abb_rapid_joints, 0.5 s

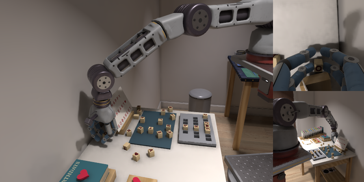R joints -20 84 36 -8 56 49, 942 240 36, 10 -9 -99, 90 -42 13, 7, tips 19 -12 146, 18 11 145, -18 15 147, -18 -16 147. Torso joints 553. Base. Camera 800 862 491, 0 -92 -40, -100 3 -6
MoveAbsJ [-19.9,83.8,36.5,-8.2,56.1,49.4], vmax, fine, tool0;
g_MoveTo 7.4;
Set_thumb [18.8,-12.2,145.8];
Set_index [18.4,11.2,145.5];
Set_middle [-18.4,14.6,146.5];
Set_ring [-18.4,-16.2,146.5];
Set_torso [552.6];
Set_base [0.0,0.0,0.0];

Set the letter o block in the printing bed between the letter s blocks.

MoveAbsJ [-22.2,73.3,53.9,-8.8,49.9,52.9], vmax, fine, tool0;
g_MoveTo 3.7;
Set_thumb [18.8,-11.9,145.1];
Set_index [18.4,10.2,144.9];
Set_middle [-18.4,10.6,144.7];
Set_ring [-18.4,-11.9,144.4];
Set_base [-0.2,0.1,0.0];
